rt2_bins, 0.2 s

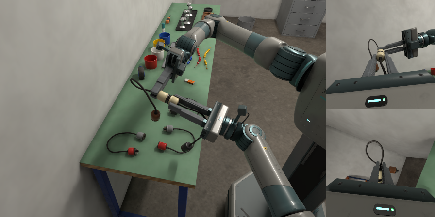R 575 -378 350, 85 51 -17, -3 -28 -96, 11. L 536 -317 332, 53 -82 22, -85 -53 6, 31. Camera 850 141 829, -37 -63 -69, -85 53 -3

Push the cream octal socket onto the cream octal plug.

0 128 129 128 128 128 128 255 128 128 128 128 128 128 214
